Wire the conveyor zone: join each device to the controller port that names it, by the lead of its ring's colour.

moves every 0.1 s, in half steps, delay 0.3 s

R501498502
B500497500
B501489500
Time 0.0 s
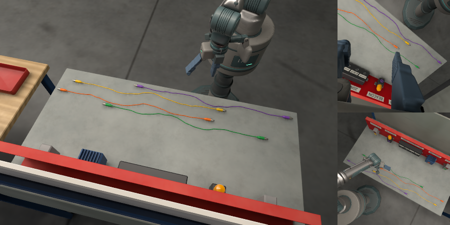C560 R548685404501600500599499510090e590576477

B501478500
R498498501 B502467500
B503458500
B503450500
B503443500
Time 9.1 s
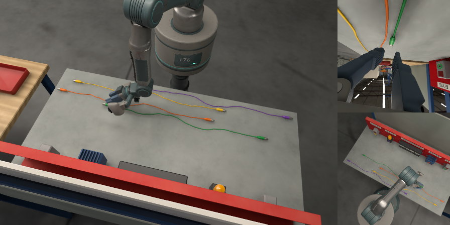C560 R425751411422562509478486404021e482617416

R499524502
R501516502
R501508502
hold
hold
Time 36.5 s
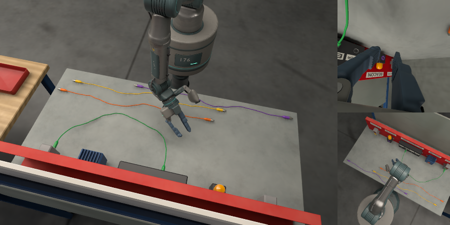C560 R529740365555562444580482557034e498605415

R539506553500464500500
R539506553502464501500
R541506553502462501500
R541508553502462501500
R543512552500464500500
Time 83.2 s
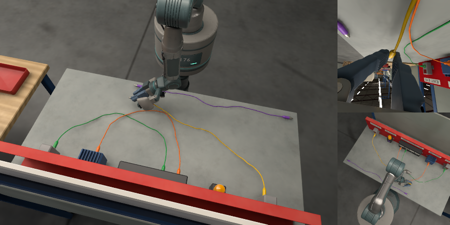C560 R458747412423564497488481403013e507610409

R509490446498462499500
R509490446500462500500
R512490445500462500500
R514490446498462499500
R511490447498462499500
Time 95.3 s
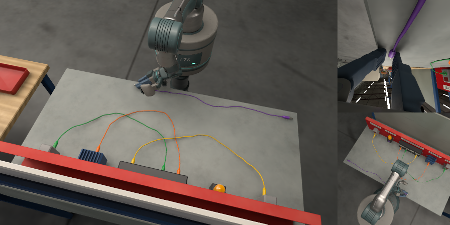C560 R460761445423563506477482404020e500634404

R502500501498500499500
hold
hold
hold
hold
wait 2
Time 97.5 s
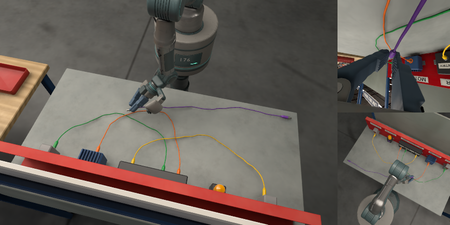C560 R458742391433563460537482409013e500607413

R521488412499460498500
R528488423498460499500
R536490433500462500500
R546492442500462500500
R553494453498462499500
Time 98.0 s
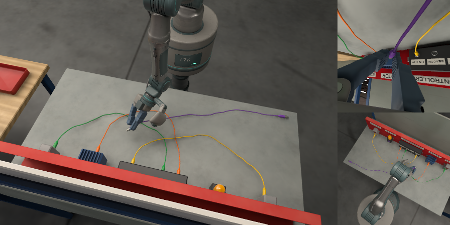C560 R462739364452563439566481428013e497604415

R562494466499462498500
R567496469501462498500
R565498461501462498500
R561500447500462500500
R539500436500472500500
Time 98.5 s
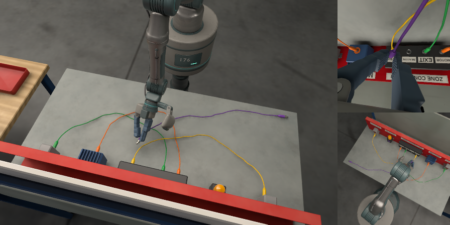C560 R475738350475563426587481455013e497604416

R517500434501484498500
R505500447501492498500
R500500465498496499500
R501498484498498499500
R501498498
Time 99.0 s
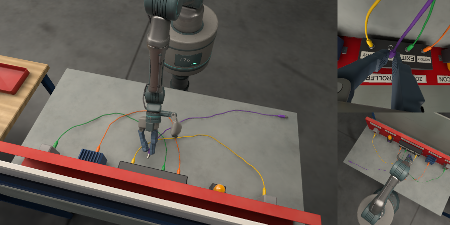C560 R485739333494563423596481478013e498608413

hold
hold
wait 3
R500518500500498500500
R499538496500496500500
R500544494500494500500
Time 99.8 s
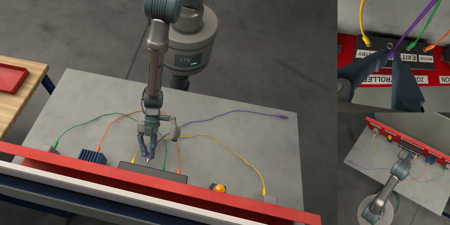C560 R485739331495563422596481479013e498609413

R500538494502494501500
R499524496
R499512496
R500504494
R501498490
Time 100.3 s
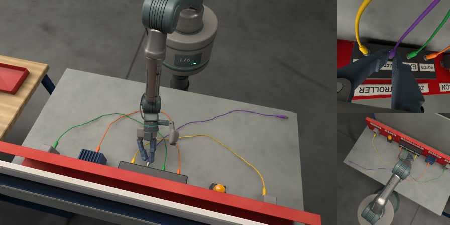C560 R484749329499563423597481483013e496618409

R499496489
R499496489
R498496491
R500496492
hold
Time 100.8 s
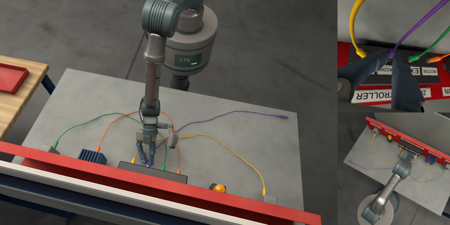C560 R484750326499564423597481482013e496620409

hold
hold
R500496494
R498496491
R497494489
R497494489
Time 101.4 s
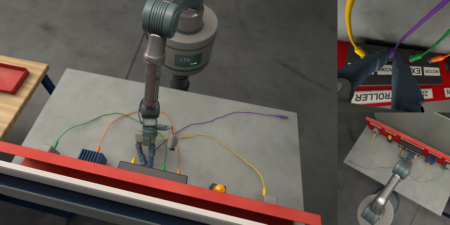C560 R483750325499564423597481482013e496620409

R496494484
R497494482
hold
R498494487
hold
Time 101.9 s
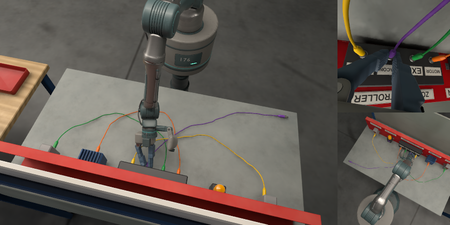C560 R483750323499565424597481482013e496621408

hold
R501494498
R500496506
R502496507
hold
R502496507
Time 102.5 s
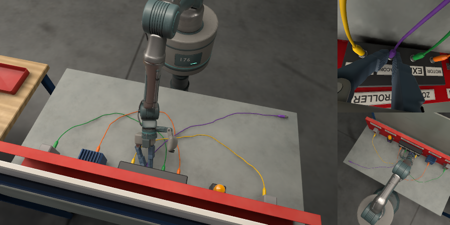C560 R483750323499564424597481482013e496621408

hold
R502496507500500500521
R503496505
hold
R503496503
hold
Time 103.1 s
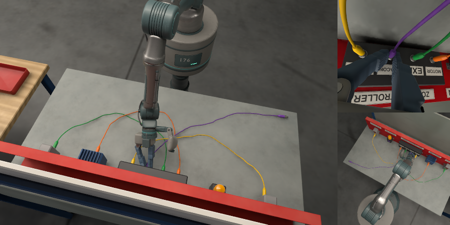C560 R483750323499563423597481483027e496621408

hold
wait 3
R505476510
R511454520
R529446537500494500500
R548452557500488500500
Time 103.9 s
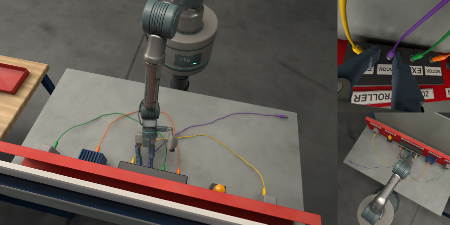C560 R484748324499564423597481483034e496619409

R564464568500482500500
R575474573500478500500
R588484569498474499500
R597490561498472499500
R604496553500472500500
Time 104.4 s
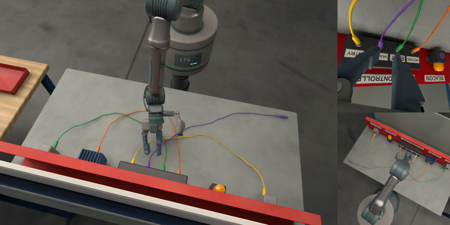C560 R494738336506564423598481492034e499607413

R607502547500470500500
R608504544500470500500
R607504541500470500500
R609504542501470498500
R609504542499470498500
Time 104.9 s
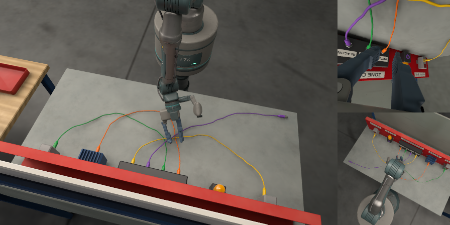C560 R521737351525563426597482517034e507602414

R609504542500470500500
R607504541500470500500
R606504543501468498500
R606504543501470498500
R604504542498470499500
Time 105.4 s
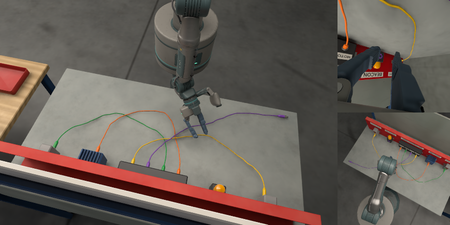C560 R549738361543563436589482542034e520603411

R604504542498470499500
R604502542501470498500
R604502542501470498500
R604502542500470500500
R602502544500470500500
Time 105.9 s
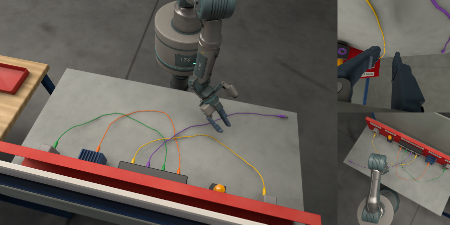C560 R578740372560563450574482565034e536604411

R602502544501470498500
R600504543501470498500
R600504543501470498500
R600502543500472500500
R600502543498472499500
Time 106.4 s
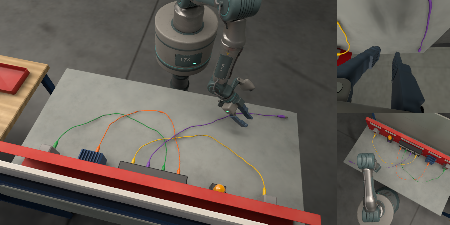C560 R606741383571563468553481583034e554606413

R600502543499470498500
R599506541501472498500
R595512538500474500500
R584516533500480500500
R568520526501486498500
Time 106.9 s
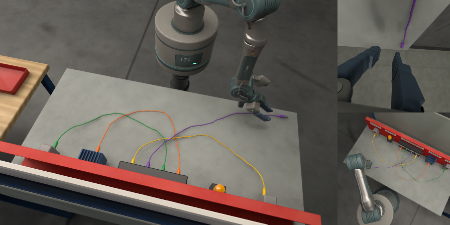C560 R634743395577562488529481594034e572609419

R549516518501492498500
R530510511500494500500
R513502506
hold
hold
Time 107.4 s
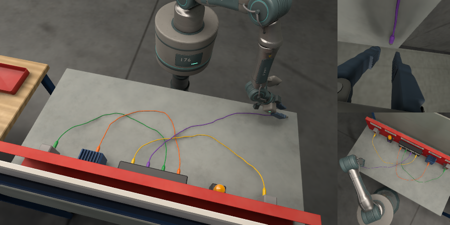C560 R654749401578562500515481597034e585617423

hold
hold
hold
R496498501
R494498500
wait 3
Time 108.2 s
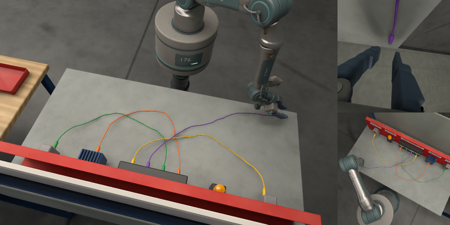C560 R654749401578562501514481597034e586618424

R512514501501500498487
R523534500
R521544498
R513540499
R504530501
R499520502
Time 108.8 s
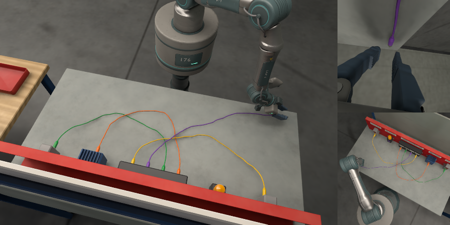C560 R657753401579562501514480597034e587622423

R498510501
R498504501
hold
hold
R497500503500500500480
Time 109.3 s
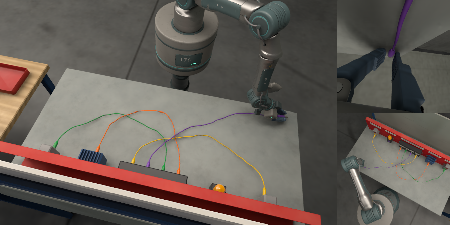C560 R659761401579562501514481597021e590630422

hold
hold
hold
hold
hold
hold
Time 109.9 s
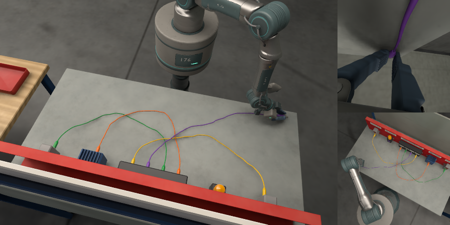C560 R659762401579562501514481597013e590630422

hold
R494476492500506500500
R487452480500512500500
R478434462500520500500
R468432443500526500500
R459446424498532499500
R451464409498534499500
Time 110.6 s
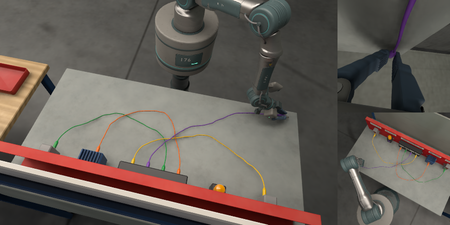C560 R658757399579562497518481596013e588626423

R447478402501536498500
R446480397501536498500
R446482399498536499500
R445482403498538501500
R442482404498538501500
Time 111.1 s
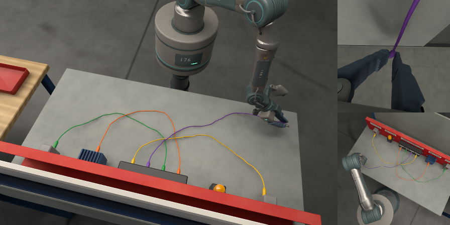C560 R645745374574561473548480585013e578616419

R440482406498538499500
R432484410498538499500
R430484418500540500500
R425484428500540500500
R420486438498538501500
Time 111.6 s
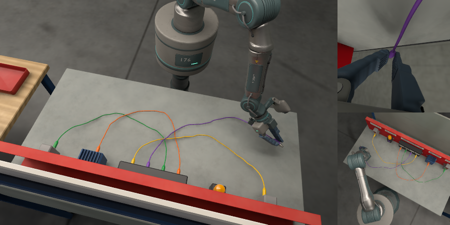C560 R632741350562561451572480567013e572615416

R412488450498538501500
R407490463498540499500
R398492479498540499500
R390492493499538502500
R386494505499538502500
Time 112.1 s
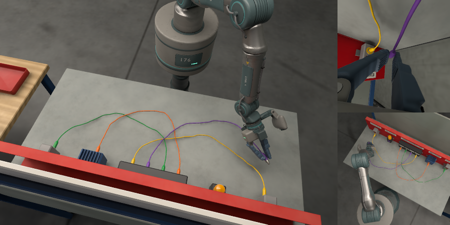C560 R608738330539561431592480535013e565613414

R385496511500538500500
R386496499500536500500
R393498482499534502500
R418500460499524502500
R446502447499514502500
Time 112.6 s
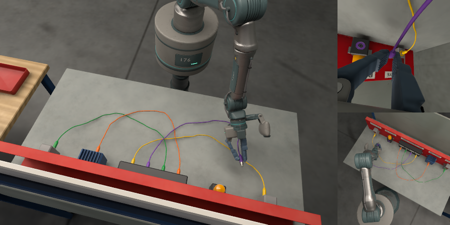C560 R582737329516561422598480504013e559610413

R468500453499508502500
R482500468
R492498485
hold
hold
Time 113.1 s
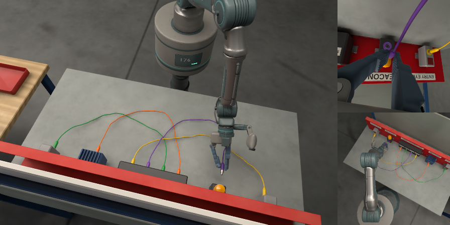C560 R563738318500561421597481485013e552613409

hold
hold
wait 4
R497518497
R496540493501502498500
R494550492
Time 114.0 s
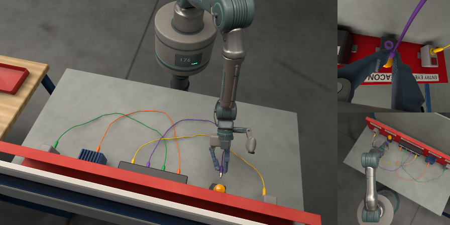C560 R562738316499561421597481485013e551613409

R496540493501500498500
R495526495
R496514493
R496504491
R496498491
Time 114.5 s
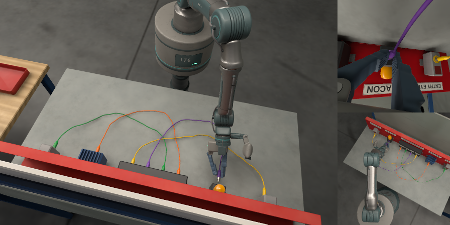C560 R561748314500561421597480484013e551622406

R496496491
R496496491
R495498490
R496498493
R497496495
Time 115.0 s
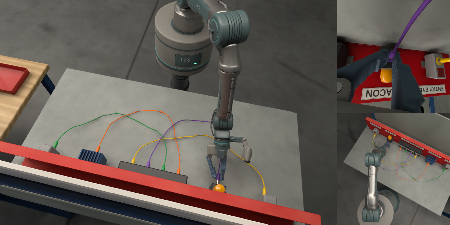C560 R561750311500561421597480484013e550625404

hold
hold
hold
R498496493
R496494491
R495494488
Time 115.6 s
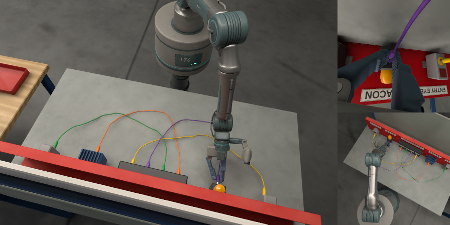C560 R560750310500562421597480484013e550626404

R494494486
R494494484
R493494481
hold
hold
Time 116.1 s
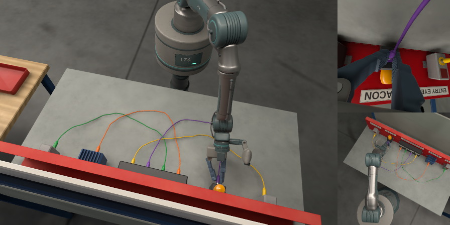C560 R560750309500562422597480484013e549626404

hold
R498494499
R498494506
hold
R498496506
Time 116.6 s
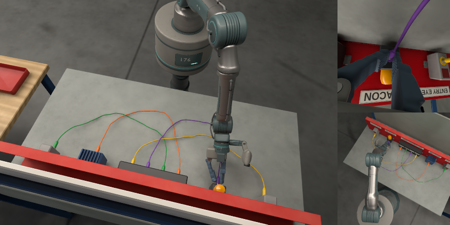C560 R560750308500562422597480484013e549626404

hold
R498496506
R498496506500500500521
R500496506
R501496504
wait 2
